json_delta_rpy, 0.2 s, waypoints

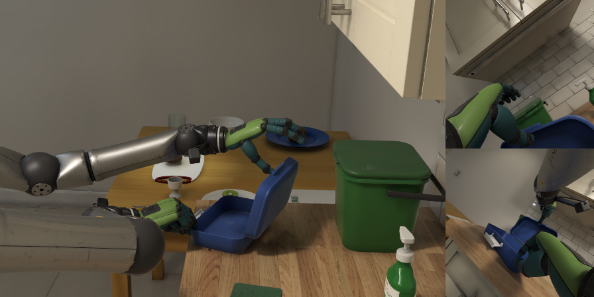R 649 60 34, 70 -15 -70, 68 -16 71, 0, tips 15 45 123, 16 60 124, 7 45 63, -10 42 56, -22 42 51. L 825 -56 218, 62 -58 -53, -39 36 -85, 83, tips 15 2 124, 21 -96 126, 4 -95 125, -12 -96 122, -27 -93 108. Camera 14 -967 683, 54 77 -35, 82 -57 2

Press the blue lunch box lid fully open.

{"right": {"position": {"x": -1.4, "y": 0.4, "z": 8.0}, "rotation": {"roll": -0.2, "pitch": 0.4, "yaw": 0.5}, "thumb": {"thumb_x": -0.2, "thumb_y": -6.9, "thumb_z": 0.2}, "index": {"index_x": -0.5, "index_y": 5.8, "index_z": 0.2}, "middle": {"middle_x": 0.0, "middle_y": -0.5, "middle_z": 1.9}, "ring": {"ring_x": -0.2, "ring_y": -0.8, "ring_z": 1.0}, "little": {"little_x": 0.5, "little_y": -0.4, "little_z": 0.4}}, "left": {"position": {"x": -24.5, "y": 39.2, "z": 20.1}, "rotation": {"roll": -0.1, "pitch": -0.1, "yaw": 0.0}, "grip": 0.84, "thumb": {"thumb_x": 0.3, "thumb_y": -0.9, "thumb_z": 0.6}, "index": {"index_x": -0.1, "index_y": 0.5, "index_z": -0.3}, "middle": {"middle_x": 0.0, "middle_y": -0.8, "middle_z": 0.0}, "ring": {"ring_x": 0.0, "ring_y": 0.1, "ring_z": 0.0}, "little": {"little_x": -0.7, "little_y": -3.0, "little_z": -1.6}}}
